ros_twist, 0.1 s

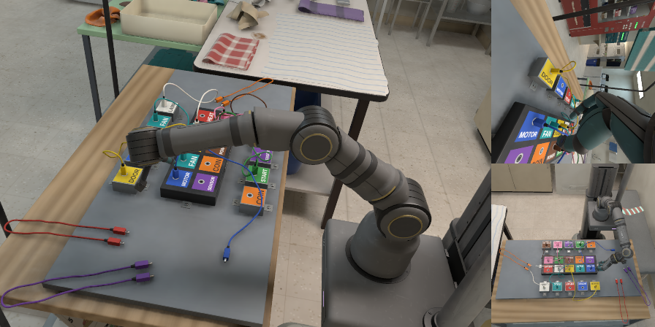R 590 -94 148, -41 -53 -74, 80 -60 -1, 21, tips 13 16 104, 13 63 105, 6 37 62. Base. Camera 339 651 780, 6 -77 -63, -98 -15 9

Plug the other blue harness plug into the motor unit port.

twist: {linear: {x: -0.167, y: 0.030, z: 0.048}, angular: {x: 1.00, y: 0.53, z: 0.32}}
gripper: {position: 0.023}
thumb: {thumb_x: 0.000, thumb_y: 0.000, thumb_z: 0.000}
index: {index_x: 0.000, index_y: 0.000, index_z: 0.000}
middle: {middle_x: 0.000, middle_y: 0.000, middle_z: 0.000}
cmd_vel: {linear: {x: 0.000, y: 0.000}, angular: {z: 0.00}}
